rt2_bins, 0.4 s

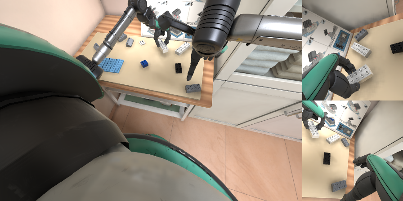R 423 83 158, 0 0 -100, 100 0 0, 96, tips 15 -12 123, 21 106 124, 4 106 125, -13 107 122, -28 104 102. L 584 324 57, 0 1 -100, -84 54 0, 25, tips 15 -25 124, 22 -65 126, 6 -65 125, -10 -41 58, -21 -40 53. Base. Camera 112 39 465, 32 30 -90, 56 -82 -8

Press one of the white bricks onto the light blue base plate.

0 128 128 128 128 128 128 0 128 128 128 128 128 128 128 128 128 128 128 128 128 128 128 111 142 139 126 128 145 228 128 128 128 128 128 128 128 128 128 127 127 128 128 127 127 128 128 128
